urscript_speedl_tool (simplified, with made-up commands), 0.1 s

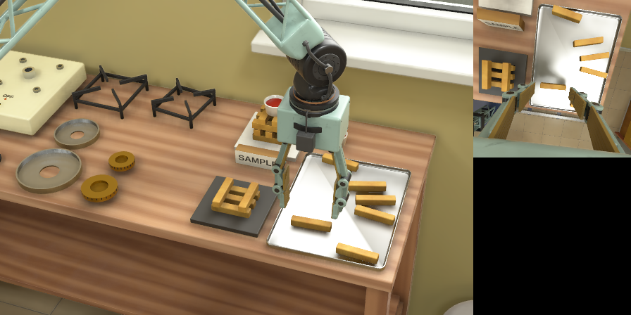R 103 1056 1189, -1 100 0, 94 1 -34, 94. Base. Camera 1131, -3 62 78, 100 4 0

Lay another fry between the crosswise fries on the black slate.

speedl(in_tool([0.001, 0.008, 0.007, -0.01, 0.01, -0.07]), a=5)
rq_move(118)
set_base([0.000, 0.000, 0.00])
